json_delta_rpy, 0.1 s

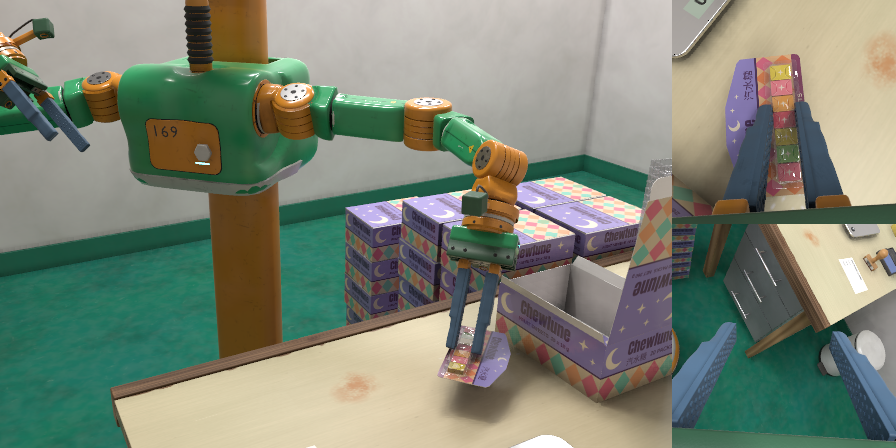R 308 -88 244, 18 76 -63, 89 14 43, 80. L 384 512 57, 57 -6 -82, -9 -100 0, 19. Camera 1120 576 495, -89 -28 -37, -30 95 0

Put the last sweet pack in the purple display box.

{"left": {"position": {"x": -1.7, "y": 2.3, "z": 17.9}, "rotation": {"roll": -0.5, "pitch": 0.1, "yaw": 4.2}, "grip": 0.11}}
